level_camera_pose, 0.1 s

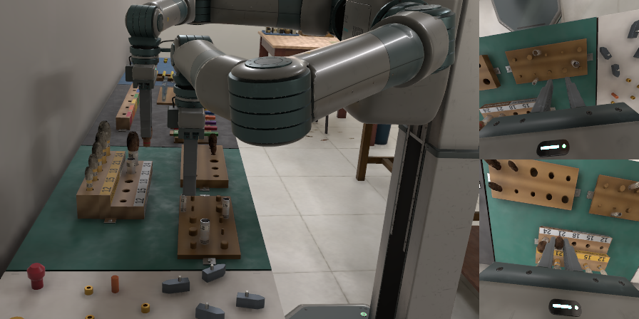R -207 384 1220, 1 100 0, 9 0 -100, 20. L -78 413 962, -1 100 1, 9 1 -100, 33. Base. Camera 522, 2 34 94, 100 -5 0
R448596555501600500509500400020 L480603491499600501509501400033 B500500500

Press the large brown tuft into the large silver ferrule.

R440597552500600500509500400000 L488605479500600500509500400033
